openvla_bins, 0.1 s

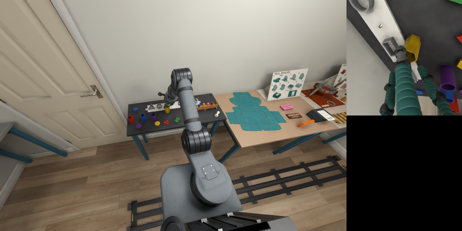R -57 -103 1063, -22 23 95, 44 89 -12, 61. Base. Head -9 52. Camera 883, 0 -61 -79

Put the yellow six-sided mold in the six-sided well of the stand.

128 128 128 128 128 128 122 128 128 128 128 128
